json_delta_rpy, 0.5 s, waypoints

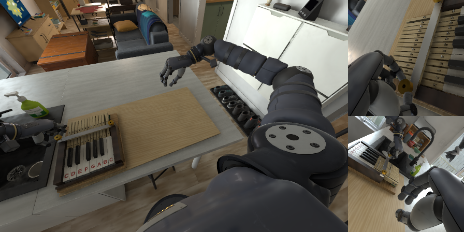R 520 -281 1132, 11 42 -90, 24 87 43, 14, tips 15 32 124, 24 61 125, 6 61 126, -10 40 66, -21 39 59. L 612 227 995, 0 0 -100, -54 84 0, 10, tips 18 -29 106, 18 -64 108, 7 -45 63, -10 -42 56, -22 -42 51. Base. Camera 113 -41 1497, 51 -34 -79, -55 -83 0

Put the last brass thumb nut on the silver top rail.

{"right": {"position": {"x": -0.1, "y": -0.1, "z": 0.1}, "thumb": {"thumb_x": 0.0, "thumb_y": 0.3, "thumb_z": 0.7}, "index": {"index_x": -0.2, "index_y": -0.5, "index_z": -0.2}, "middle": {"middle_x": 0.0, "middle_y": 0.1, "middle_z": 0.0}, "little": {"little_x": 0.3, "little_y": 0.0, "little_z": 0.1}}, "left": {"position": {"x": 0.3, "y": 0.1, "z": -6.4}, "grip": 0.00, "thumb": {"thumb_x": 0.4, "thumb_y": -4.8, "thumb_z": -2.1}, "index": {"index_x": 1.1, "index_y": 7.0, "index_z": -3.0}, "middle": {"middle_x": 0.0, "middle_y": 0.8, "middle_z": 0.6}, "ring": {"ring_x": -0.5, "ring_y": 0.5, "ring_z": 0.6}, "little": {"little_x": 0.4, "little_y": 0.0, "little_z": -0.1}}}
